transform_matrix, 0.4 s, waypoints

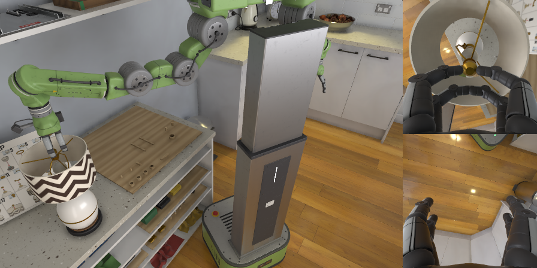R 232 -542 944, 0 0 -100, 71 71 0, 126, tips 18 -74 147, 18 74 147, -18 74 147, -18 -74 147. L 18 783 1141, 0 1 -100, 99 12 0, 19, tips 19 17 131, 18 -18 131, -18 -5 127, -18 5 127. Base. Camera -822 634 1734, 72 -32 -61, -42 -91 -3
right matrix: -0.707 0.707 -0.001 0.232 0.707 0.707 0.003 -0.542 0.003 0.001 -1.000 0.944; gripper: 0.126; thumb: 0.018 -0.074 0.147; index: 0.018 0.074 0.147; middle: -0.018 0.074 0.147; ring: -0.018 -0.074 0.147
left matrix: -0.123 0.992 0.002 0.018 0.992 0.123 0.009 0.783 0.008 0.003 -1.000 1.141; gripper: 0.019; thumb: 0.019 0.017 0.131; index: 0.018 -0.018 0.131; middle: -0.018 -0.005 0.127; ring: -0.018 0.005 0.127
base: 0.000 0.000 0.000

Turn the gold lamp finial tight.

left matrix: 0.172 0.985 -0.003 0.012 0.985 -0.172 0.001 0.783 0.000 -0.003 -1.000 1.138; gripper: 0.004; thumb: 0.019 0.001 0.119; index: 0.018 0.008 0.114; middle: -0.018 0.011 0.116; ring: -0.018 -0.011 0.116
